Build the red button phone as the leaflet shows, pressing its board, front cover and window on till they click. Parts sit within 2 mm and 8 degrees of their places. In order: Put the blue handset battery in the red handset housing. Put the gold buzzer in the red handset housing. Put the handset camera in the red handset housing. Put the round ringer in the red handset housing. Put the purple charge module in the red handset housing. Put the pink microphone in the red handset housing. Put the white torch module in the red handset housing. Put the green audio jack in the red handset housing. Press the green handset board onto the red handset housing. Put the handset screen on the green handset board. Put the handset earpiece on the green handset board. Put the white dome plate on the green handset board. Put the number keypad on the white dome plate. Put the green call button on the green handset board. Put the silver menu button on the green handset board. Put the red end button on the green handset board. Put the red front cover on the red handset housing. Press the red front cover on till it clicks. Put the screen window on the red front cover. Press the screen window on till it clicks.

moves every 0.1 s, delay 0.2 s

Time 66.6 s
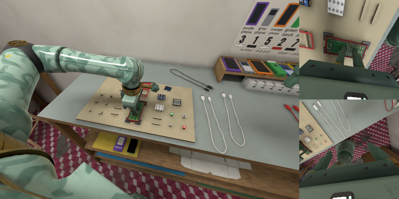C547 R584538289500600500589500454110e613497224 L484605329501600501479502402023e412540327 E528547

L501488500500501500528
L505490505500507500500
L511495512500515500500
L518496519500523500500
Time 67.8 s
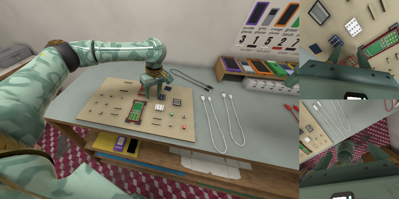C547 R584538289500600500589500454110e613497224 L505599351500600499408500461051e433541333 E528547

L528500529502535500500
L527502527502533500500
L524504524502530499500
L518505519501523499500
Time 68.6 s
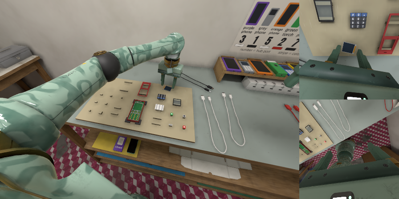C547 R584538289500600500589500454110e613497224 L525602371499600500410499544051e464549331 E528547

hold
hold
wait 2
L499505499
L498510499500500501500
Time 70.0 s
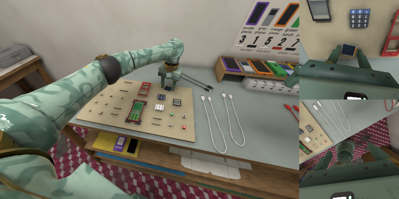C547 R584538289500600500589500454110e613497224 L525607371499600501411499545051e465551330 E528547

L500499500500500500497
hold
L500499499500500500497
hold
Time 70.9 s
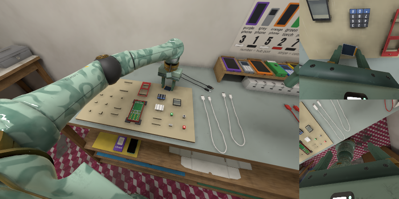C547 R584538289500600500589500454110e613497224 L524607371499600501411499545044e465551330 E528547

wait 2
L500490499
L499482498500499500500
L494485495500493500500
L488492490500486500500
L482494484499477500500e471492506
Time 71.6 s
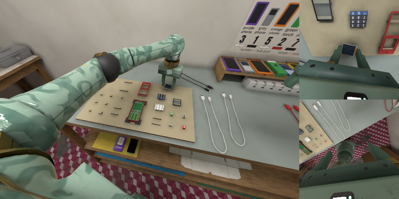C547 R584538289500600500589500454110e613497224 L524602371499600501410499543044e464550331 E528547

L477492480499470500500
L474494477499466500500
L473498475499465500500
L473499475499464500500
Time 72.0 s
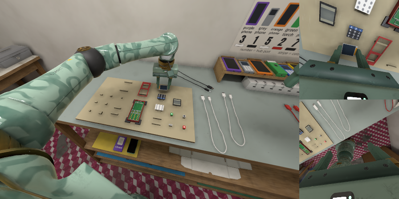C547 R584538289500600499589500454110e613497224 L516599364500600502400499506044e452546333 E528547

L473499475498464500500
L473499476498464500500
L473500476499464500500
L473500476499464501500
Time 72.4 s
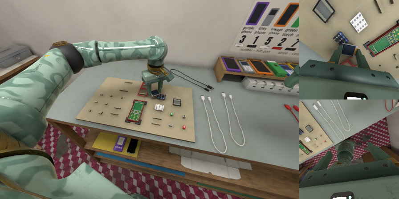C547 R584538289500600499589500454110e613497224 L504599353500600501412501453044e436543333 E528547

L473500475499464501500
L475502477500466500500
L477505479500469500500
L482506484499477501500
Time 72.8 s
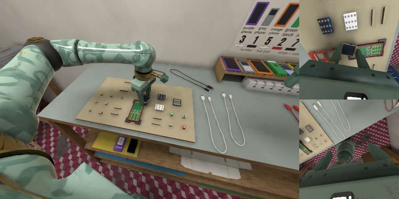C547 R584538289500600499589500454110e613497224 L493599343500600501449501414044e423539331 E528547

L488505490499485501500
L494506495499492500500
L499506498
L500504499
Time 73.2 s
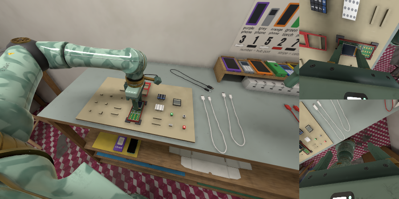C547 R584538289500600500589500454110e613497224 L486603337500600501478501402044e414539328 E528547

L500501500
hold
hold
hold
L500500499500500500510
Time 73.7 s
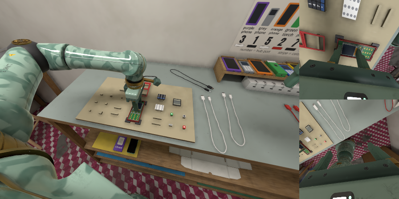C547 R584538289500600500589500454110e613497224 L486604337500600501479501402044e414539328 E528547

L500500499500500500504
L500499500500500500497
hold
hold
L500500499501500500497
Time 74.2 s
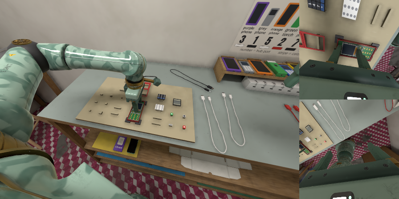C547 R584538289500600500589500454110e613497224 L486604337500600501479501402051e414539328 E528547

hold
L499499499500500500496
L499499500
hold
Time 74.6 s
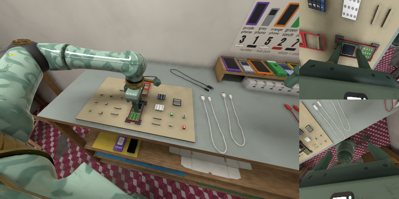C547 R584538289500600500589500454110e613497224 L486604337500600501479501402048e414539328 E528547

hold
hold
L500495499
L502491498500500500497
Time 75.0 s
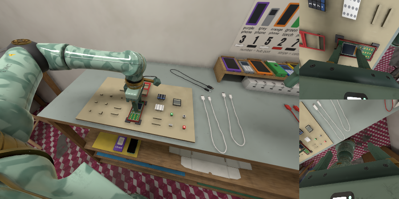C547 R584538289500600500589500454110e613497224 L486604337500600501479501402047e414539328 E528547

L509491493
L518493487500500500497
L529495480
L537496474500500500497
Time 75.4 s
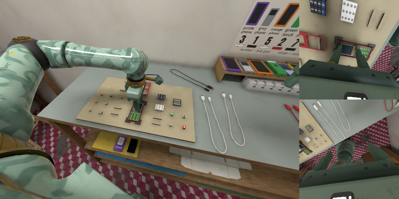C547 R584538289500600500589500454110e613497224 L489601334500600501479501402040e416538328 E528547

L539497472
L539499472500500500497
L539500472
L538500473500500500497
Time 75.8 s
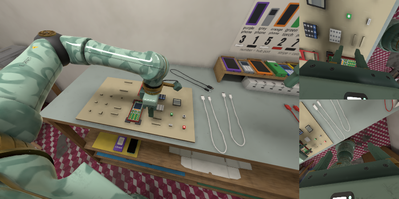C547 R584538289500600499589500454110e613497224 L505599324500600501479501402034e431536333 E528547

L531504478
L522508484500500499497
L511508492
L503505498500500500497
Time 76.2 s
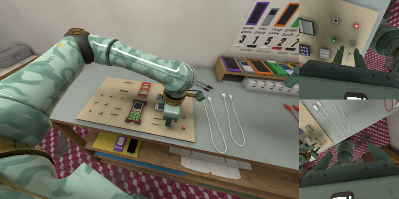C547 R584538289500600500589500454110e613497224 L520601313499600502479501402028e450534334 E528547

L500503500
L500501500500500499497
hold
L499500499500500500497
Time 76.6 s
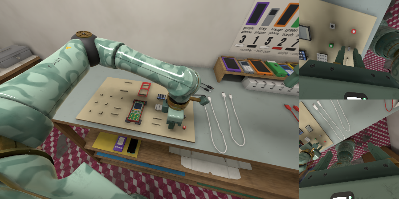C547 R584538289500600500589500454110e613497224 L522603312499600502479501402022e454536333 E528547

hold
L500499500500500500497
hold
L499499500500500500497
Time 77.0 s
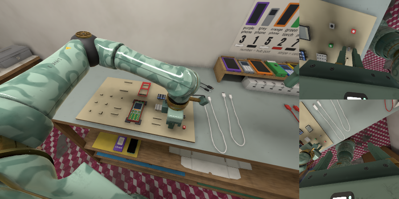C547 R584538289500600500589500454110e613497224 L522603312500600501479501402016e454536333 E528547

hold
hold
L500503500
L500506500500500500497
hold
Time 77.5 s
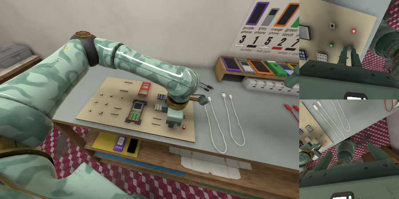C547 R584538289500600500589500454110e613497224 L522603312500600501479501402014e454536333 E528547

L500501500500500500497
hold
hold
hold
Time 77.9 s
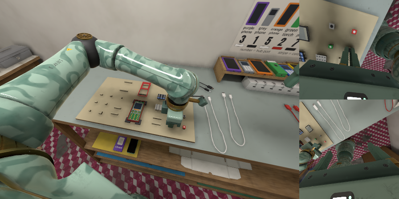C547 R584538289500600500589500454110e613497224 L522605312500600501479501402007e454537333 E528547

L500495499
L498490500
L491489508
L481491516
L471493525
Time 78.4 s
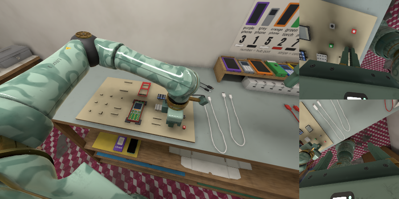C547 R584538289500600500589500454110e613497224 L521603312500600501479501402007e453536333 E528547

L465494532
L462497535
L462499534
L462500534
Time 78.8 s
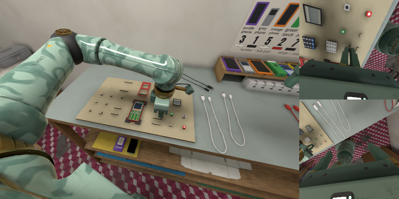C547 R584538289500600500589500454110e613497224 L510600323500600501479501402007e439535334 E528547

L463500534
L470504527
L479508519
L489508509
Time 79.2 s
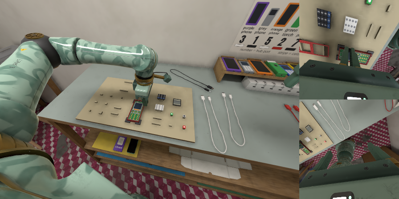C547 R584538289500600500589500454110e613497224 L493599338500600501479501402007e421537330 E528547

L497506503
L500504500
hold
hold
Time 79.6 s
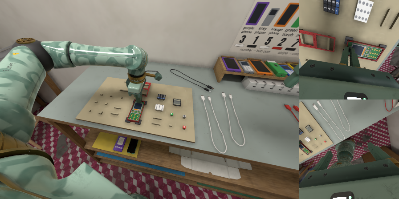C547 R584538289500600500589500454110e613497224 L487603344499600501479501402007e417539329 E528547

hold
hold
L500499500500500500504
hold
L500500499
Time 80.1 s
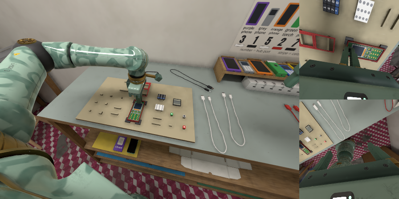C547 R584538289500600500589500454110e613497224 L487603344499600501479501402007e417539329 E528547

L500500499
hold
hold
L500495500
L502491499500500500529
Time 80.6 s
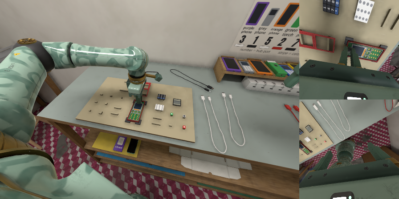C547 R584538289500600500589500454110e613497224 L487603344499600501479501402011e417539329 E528547

L512490495501500502500
L522492492501500505500
L526495491501500506500
L526498491501500505500
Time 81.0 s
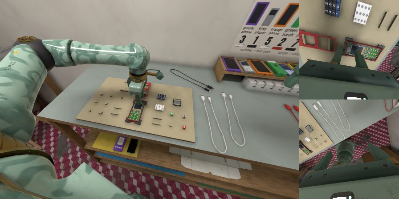C547 R584538289500600500589500454110e613497224 L490600343498600502479501402040e420538330 E528547

L525499491501500505500
L525500492502500505500
L525504492502500505500
L523507492501500504500
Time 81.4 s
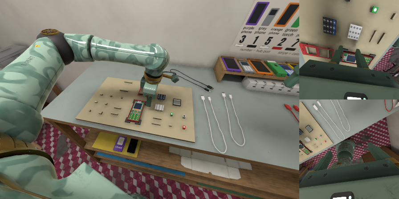C547 R584538289500600499589500454110e613497224 L501599339489599503479501402040e435534333 E528547

L514507495
L504505498500500501500
L500502499
L500501499
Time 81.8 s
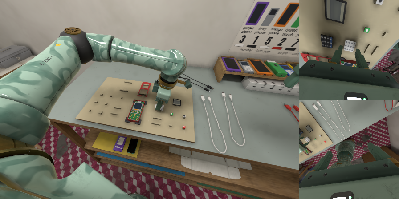C547 R584538289500600500589500454110e613497224 L510602336483599505479501402040e448534334 E528547

hold
hold
hold
L499502500
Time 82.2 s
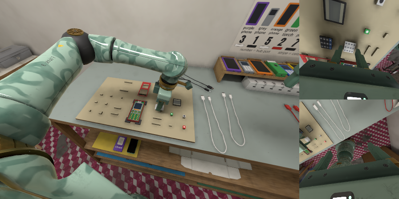C547 R584538289500600500589500454110e613497224 L510603336483598505479501402040e449535334 E528547

L499505500501501500500
L500505500
hold
L500501499
L500500499500500500497
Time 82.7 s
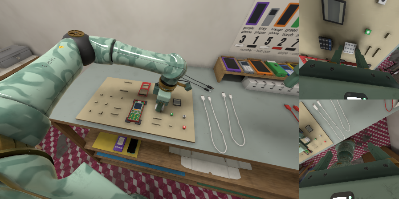C547 R584538289500600500589500454110e613497224 L510604336483598505478502402040e449536334 E528547

hold
L499499500500500500497
hold
L500500500500500500497
